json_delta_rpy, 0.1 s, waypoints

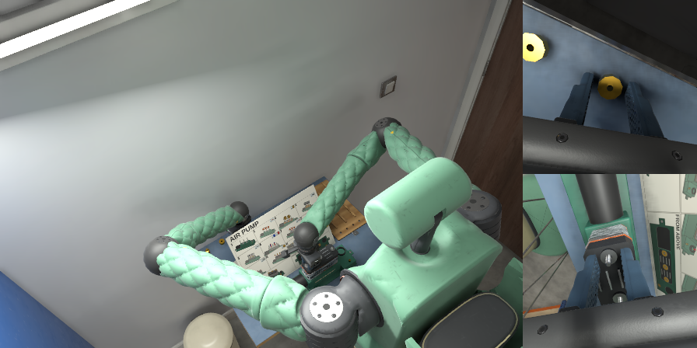R 444 54 146, 0 0 -100, 100 0 0, 25. L 803 175 18, 20 4 -98, 21 -98 0, 37. Base. Camera -205 496 1636, 58 -28 -76, -53 -84 -10

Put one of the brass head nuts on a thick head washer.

{"right": {"position": {"x": -0.8, "y": 0.0, "z": 0.1}, "rotation": {"roll": 0.4, "pitch": -0.1, "yaw": 0.4}}, "left": {"position": {"x": -0.4, "y": 0.1, "z": -0.9}, "rotation": {"roll": 0.1, "pitch": -0.1, "yaw": 0.6}, "grip": 0.30}, "base": {"forward": 0.5, "left": 0.0, "turn_left": 0.0}}
